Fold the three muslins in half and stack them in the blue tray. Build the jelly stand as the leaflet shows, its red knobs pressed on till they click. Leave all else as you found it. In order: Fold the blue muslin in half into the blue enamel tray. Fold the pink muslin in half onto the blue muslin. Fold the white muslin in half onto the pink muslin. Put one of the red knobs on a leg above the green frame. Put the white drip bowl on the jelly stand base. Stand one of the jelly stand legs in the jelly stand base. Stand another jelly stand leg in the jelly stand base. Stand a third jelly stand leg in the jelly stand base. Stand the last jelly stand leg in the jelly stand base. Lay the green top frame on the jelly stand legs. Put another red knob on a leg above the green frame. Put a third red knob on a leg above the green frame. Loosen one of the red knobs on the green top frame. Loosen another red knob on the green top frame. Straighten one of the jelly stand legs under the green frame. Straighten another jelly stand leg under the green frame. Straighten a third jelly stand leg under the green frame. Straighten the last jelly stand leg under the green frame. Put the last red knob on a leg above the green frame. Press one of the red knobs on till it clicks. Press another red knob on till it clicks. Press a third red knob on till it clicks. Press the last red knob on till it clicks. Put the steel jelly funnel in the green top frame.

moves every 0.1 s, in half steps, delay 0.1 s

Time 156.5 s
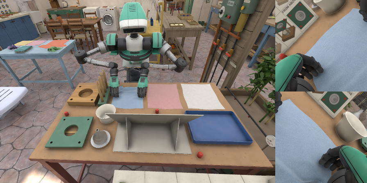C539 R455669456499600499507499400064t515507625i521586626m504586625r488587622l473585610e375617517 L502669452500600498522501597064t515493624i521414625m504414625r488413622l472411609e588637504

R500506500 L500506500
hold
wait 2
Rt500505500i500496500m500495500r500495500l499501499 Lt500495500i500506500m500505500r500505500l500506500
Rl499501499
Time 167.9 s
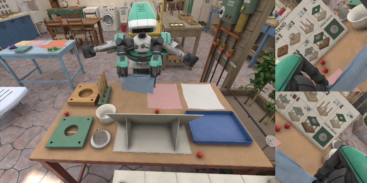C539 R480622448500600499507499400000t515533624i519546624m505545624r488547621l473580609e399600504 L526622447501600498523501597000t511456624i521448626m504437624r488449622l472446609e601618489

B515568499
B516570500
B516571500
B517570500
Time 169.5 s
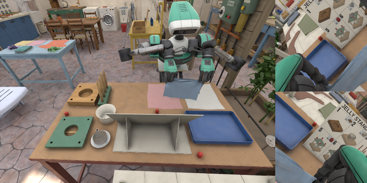C539 R552622429499600499506499400000t515533624i519546624m505545624r488547621l473580609e475600485 L599622428501600498523501597000t511456624i521448626m504437624r488449622l472446609e677618469

hold
hold
hold
hold
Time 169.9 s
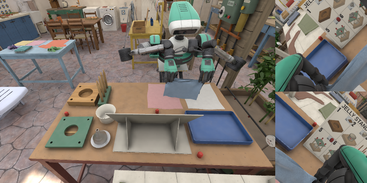C539 R552622429499600499506499400000t515533624i519546624m505545624r488547621l473580609e475600485 L599622428501600498523501597000t511456624i521448626m504437624r488449622l472446609e677618469

hold
hold
hold
hold
hold
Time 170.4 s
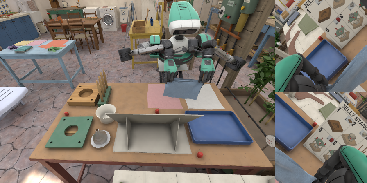C539 R552622429499600499506499400000t515533624i519546624m505545624r488547621l473580609e475600485 L599622428501600498523501597000t511456624i521448626m504437624r488449622l472446609e677618469

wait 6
R513500495 L513500495
R526500490497500499500 L527500487498500501500
R546500480496500500500 L545500478496500501500
R558498471494500500500 L559498469494500502500
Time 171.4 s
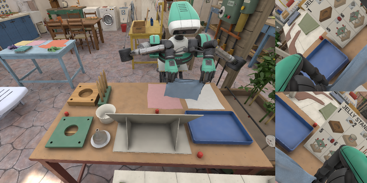C539 R556622427500600498506498400000t515533624i519546624m505545624r488547621l473580609e478600481 L602622426500600498523502597000t511456624i521448626m504437624r488449622l472446609e680618471

R569498463492500501500 L570498458492500501500
R573500455491500499500 L574500452492500501500
R570500449489498500500 L572500447490500502500
R565500445489498500500 L566500443490500502500
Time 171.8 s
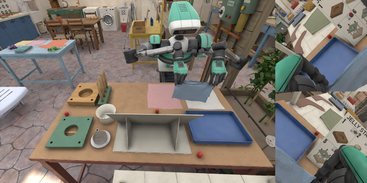C539 R569622419500600493506493400000t515533624i519546624m505545624r488547621l473580609e491599472 L616622417499600493523507597000t511456624i521448626m504437624r488449622l472446609e689619478

R557500442489500500500 L558500439490498502500
R551500438490500497500 L553500437492498501500
R545500433489500498500 L547500433490500502500
R539500429484500498500 L542500430486500503500
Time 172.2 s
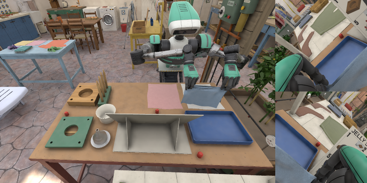C539 R580622408500599488507488401000t515533624i519546624m505545624r488547621l473580609e499598467 L626622406498599487523513597000t511456624i521448626m504437624r488449622l472446609e691620481

R535502424482500498500 L538500425484500504500e501502502
R531500419482500498500 L536498420484500504500
R525500415485500499500 L530498416484500504500
R519502411482500498500 L523500414484500502500
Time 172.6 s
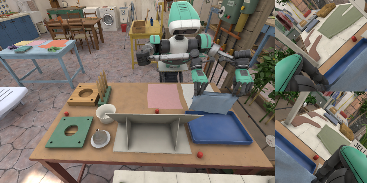C539 R588622391501597477507477403000t515533624i519546624m505545624r488547621l473580609e512599463 L635622388495597478523523595000t511457624i521448626m504437624r488449622l472446609e690621480

R510502410482500498500 L513500411482498503500
R502502409482500498500 L504500411482498503500
R495500403480500499500 L498500405481500505500
R493500398480500497500 L498500400480500503500
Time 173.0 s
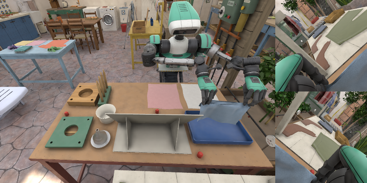C539 R591622372501594466506466406000t515533624i519546624m505545624r488547621l473580609e521600461 L637622369493594467521534592000t511457624i521448626m504437624r488449622l472446609e682622474

R495502397480500499500 L497500398480500503500
R494502401480500499500 L499502402482500503500
R495502414480500499500 L499502415480500503500
R494504427480500499500 L499502430480498503500
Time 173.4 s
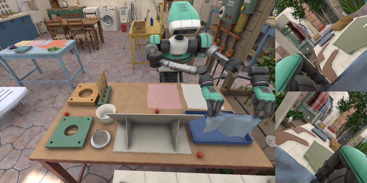C539 R590623351502589455506455411000t515533624i519546624m505545624r488547621l473580609e536601461 L637623349490589456521545587000t511457624i521448626m504437624r488449622l472446609e670620466

R494514451482500498500 L499512453484498504500
R495524470487500499500 L497524471488500502500
R496534484 L499534485e498512501
R497534493496500500500 L498534494e503512503
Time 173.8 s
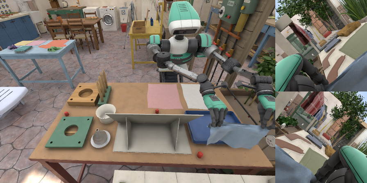C539 R590626342503585447506447416000t515533624i519546624m505545624r488547621l473580609e545604462 L636626339489585448520553582000t511457624i521448626m504437624r488449622l472446609e666621464

R499524496 L502522499498498501500
R497506499
hold
hold
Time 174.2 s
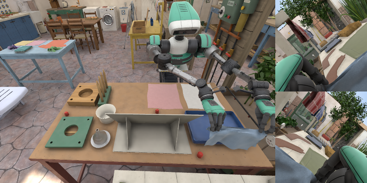C539 R590630341503584446506446416000t515533624i519546624m505545624r488547621l473580609e544606462 L636630339489584447519554582000t511457624i521448626m504437624r488449622l472446609e666622464

hold
hold
hold
hold
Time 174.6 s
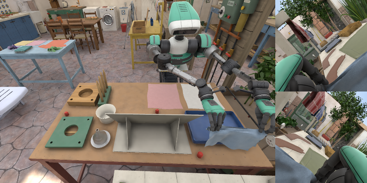C539 R590630341503584446506446416000t515533624i519546624m505545624r488547621l473580609e544606462 L636630339489584447519554582000t511457624i521448626m504437624r488449622l472446609e666622464

hold
hold
hold
hold
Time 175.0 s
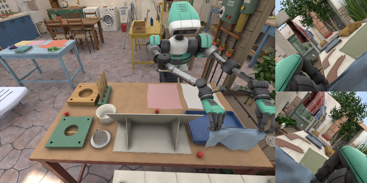C539 R590630341503584446506446416000t515533624i519546624m505545624r488547621l473580609e544606462 L636630339489584447519554582000t511457624i521448626m504437624r488449622l472446609e666622464

hold
hold
hold
R500506504 L500506504
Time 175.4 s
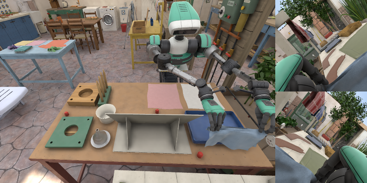C539 R590630341503584446506446416000t515533624i519546624m505545624r488547621l473580609e544606462 L636630339489584447519554582000t511457624i521448626m504437624r488449622l472446609e666622464

R499516509 L499516509
R500526517e461504494 L500524517
R499528526 L501528525
R502528538 L500526539500502500500
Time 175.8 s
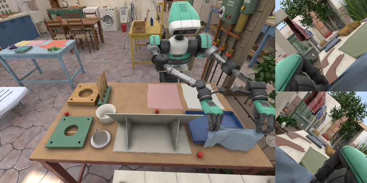C539 R590634344503584445506445417000t515533624i519546624m505545624r488547621l473580609e537607461 L636634342489584447519554582000t511457624i521448626m504437624r488449622l472446609e669626467

R502528549 L500526549
R502526555 L500524556
R500524556 L500526556
R499526554 L499526554
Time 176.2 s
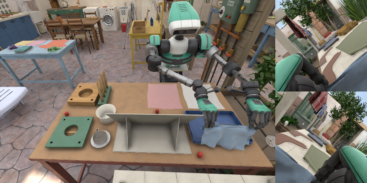C539 R590640354503583445506445417000t515533624i519546624m505545624r488547621l473580609e525608461 L637640352489584446519555582000t511457624i521448626m504437624r488449622l472446609e678632474

R501526553 L499528552
R502528551 L500528551
R502530551e472500504 L500530551
R502532549e475492503 L500532549
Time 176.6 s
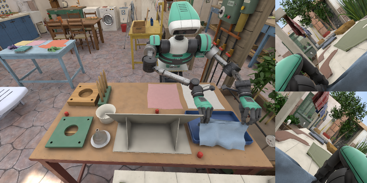C539 R590646365503583445506445417000t515533624i519546624m505545624r488547621l473580609e517610462 L637646362489584446519555582000t511457624i521448626m504437624r488449622l472446609e685637482

R502532549e478496504 L499532548
R501538547e480506503 L499536548
R502536544e486498503 L500536545
R501540542503500501500e492486501 L500540545
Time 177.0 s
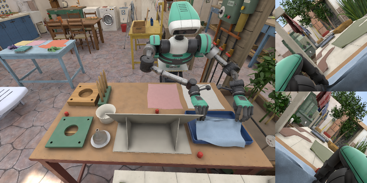C539 R590652373503583445506445417000t515533624i519546624m505545624r488547621l473580609e514610462 L637652371489584446519555582000t511457624i521448626m504437624r488449622l472446609e688640488

R501536540e498474501 L501538540
R502538538e504472499 L499538537
R501532532e508474499 L501534530
R500528523502500499500e508480499 L500528523
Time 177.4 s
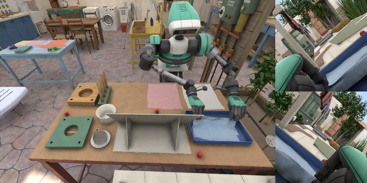C539 R590661382503584445506445417000t515533624i519546624m505545624r488547621l473580609e514605462 L637661379489584447519555582000t511457624i521448626m504437624r488449622l472446609e692644497

R499516515e506484500 L499516515
R498510507 L499510509
R499504503
hold
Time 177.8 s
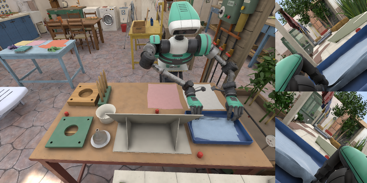C539 R590663384503584446506445416000t515533624i519546624m505545624r488547621l473580609e515603462 L637663381489584447519555582000t511457624i521448626m504437624r488449622l472446609e693645499

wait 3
R501498502
L503500501
hold
L501498502
hold
